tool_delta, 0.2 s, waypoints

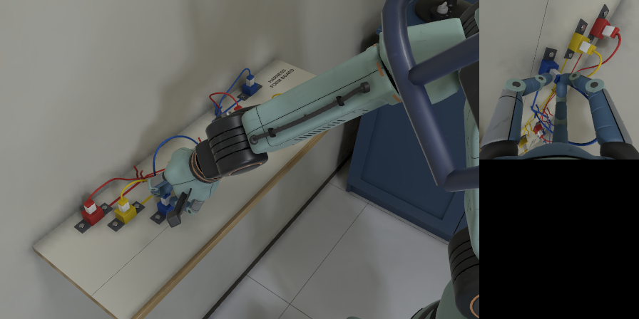R -126 673 601, -49 79 36, -53 -60 60, 10, tips 0 -21 147, 13 3 145, 3 3 142. Base. Camera 728, 0 70 71, 100 0 0

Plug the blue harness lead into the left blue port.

R500498502501499500502t500500500i482497492m514493491 B500500500
